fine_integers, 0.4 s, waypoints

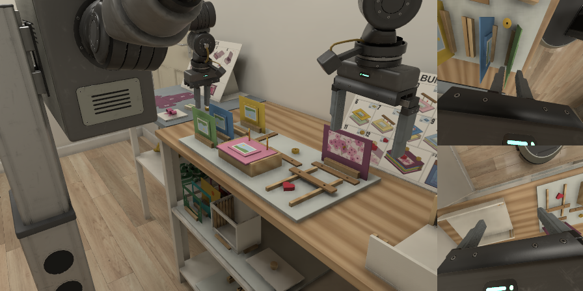R 363 -494 279, 3 6 -100, 3 100 6, 110. L 437 181 160, 2 14 -99, -100 -1 -2, 24. Base. Camera -115 -812 512, 47 78 -41, 84 -54 -5
36252,-49436,27944,554,31119,886,11000,43663,18145,15993,-21516,21240,1264,2392,0,0,0

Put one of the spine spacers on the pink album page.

34514,-49762,26037,752,30660,2360,11000,43660,18113,16028,-21510,21234,1266,2392,3,2,4
